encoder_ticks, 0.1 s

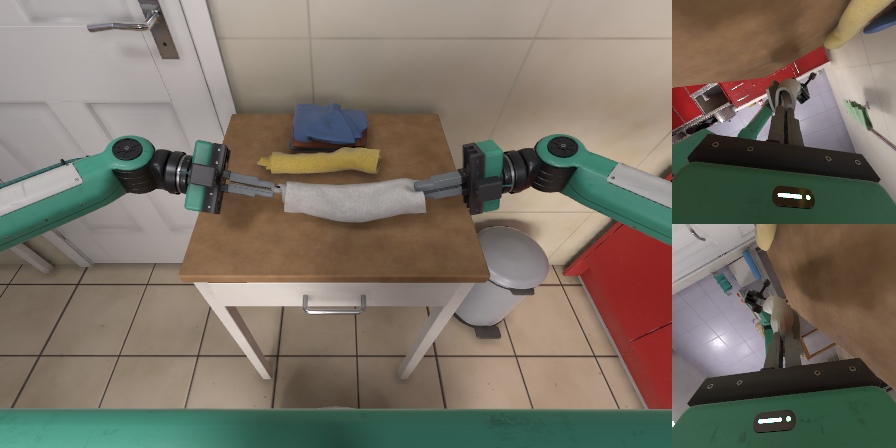R joints 58 62 -70 109 149 -49 22, 514 -145 898, -6 97 -22, -25 -23 -94, 5. L joints 59 59 -71 110 147 -44 63, 515 116 899, -4 -97 -22, 79 -17 59, 3. Torso joints 516. Base. Head 0 52. Camera 129 0 1300, 61 0 -79, 0 -100 0
2708,2750,1254,3284,3745,1489,2302,5,2716,2722,1242,3304,3716,1545,2759,3,516,0,0,2048,2049,2640

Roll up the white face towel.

2714,2749,1249,3281,3746,1485,2366,0,2734,2728,1219,3310,3722,1563,2851,0,515,0,0,2048,2049,2639
